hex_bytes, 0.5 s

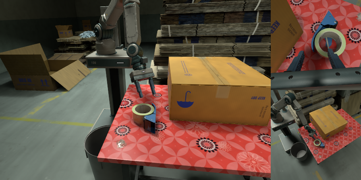R 46 353 703, 25 81 -53, -90 -1 -43, 60. Camera 1214, -2 43 90, 100 4 0

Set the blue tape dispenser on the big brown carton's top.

8277E69AF81377F7E974C
